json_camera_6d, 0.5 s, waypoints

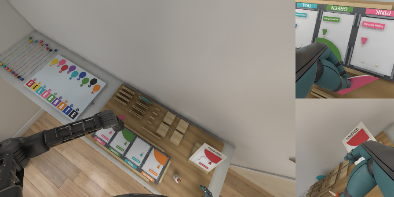R 242 496 590, -73 -57 37, 67 -68 28, 96, tips 16 -12 123, 24 106 124, 6 106 126, -10 40 66. L -195 141 782, -11 -29 95, -27 -91 -31, 0, tips 15 -41 125, 16 -55 126, 7 -44 68, -10 -41 61. Base. Head 3 69. Camera 874, 0 -36 -93
{"right": {"position": [0.242, 0.496, 0.590], "rotation": [-0.089, -0.451, -0.888, 0.674, -0.684, 0.279], "gripper": 0.096, "thumb": [0.016, -0.012, 0.123], "index": [0.024, 0.106, 0.124], "middle": [0.006, 0.106, 0.126], "ring": [-0.010, 0.040, 0.066]}, "left": {"position": [-0.195, 0.141, 0.782], "rotation": [-0.958, 0.286, -0.020, -0.266, -0.912, -0.312], "gripper": 0.000, "thumb": [0.015, -0.041, 0.125], "index": [0.016, -0.055, 0.126], "middle": [0.007, -0.044, 0.068], "ring": [-0.010, -0.041, 0.061]}, "base": [0.000, 0.000, 0.000], "head": [0.045, 1.201]}

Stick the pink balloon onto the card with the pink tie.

{"right": {"position": [0.242, 0.496, 0.590], "rotation": [-0.089, -0.451, -0.888, 0.675, -0.683, 0.279], "gripper": 0.096, "thumb": [0.015, -0.012, 0.123], "index": [0.024, 0.106, 0.124], "middle": [0.006, 0.106, 0.125], "ring": [-0.010, 0.040, 0.065]}, "left": {"position": [-0.252, 0.182, 0.774], "rotation": [-0.882, -0.437, 0.174, 0.292, -0.799, -0.526], "gripper": 0.000, "thumb": [0.017, -0.046, 0.123], "index": [0.017, -0.049, 0.124], "middle": [0.007, -0.044, 0.068], "ring": [-0.010, -0.041, 0.061]}, "base": [0.000, 0.000, 0.000], "head": [0.043, 1.201]}
